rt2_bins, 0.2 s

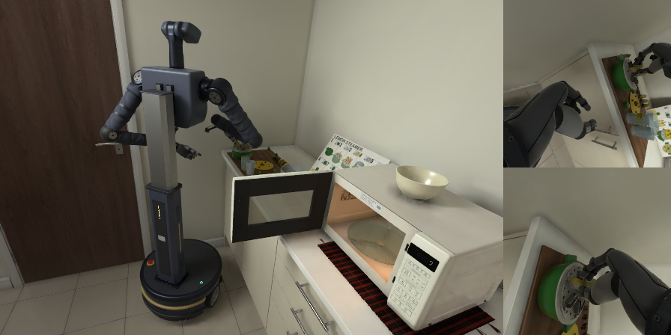R 441 -155 119, 17 -55 -82, 97 24 4, 13, tips 15 33 124, 23 61 126, 7 61 125, -10 41 61, -22 40 55. L 240 8 61, -1 -98 -18, -84 -9 53, 10, tips 15 -30 124, 15 -64 125, 6 -44 74, -10 -40 66, -22 -39 59. Base. Camera -1109 -837 701, 86 30 -41, 36 -93 6

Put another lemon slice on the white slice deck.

0 128 128 147 128 128 128 220 128 128 128 128 128 128 128 128 128 128 128 128 128 128 129 128 128 128 128 128 128 230 128 128 128 128 128 128 128 128 128 128 128 128 128 128 128 128 128 128
